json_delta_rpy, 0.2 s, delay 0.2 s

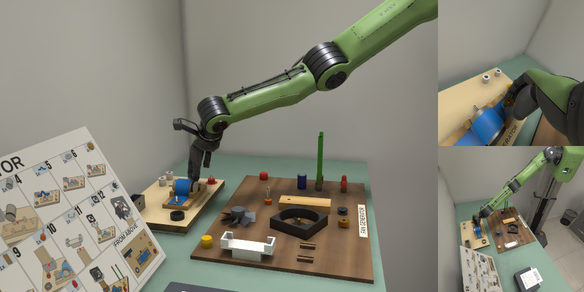R 380 -686 60, 14 -13 -98, -69 -72 0, 15, tips 13 31 124, 24 62 126, 6 60 124, -10 43 56. Base. Camera 1095 57 428, -71 -65 -27, -67 75 -3

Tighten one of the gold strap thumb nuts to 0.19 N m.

{"arm": {"grip": 0.00}}
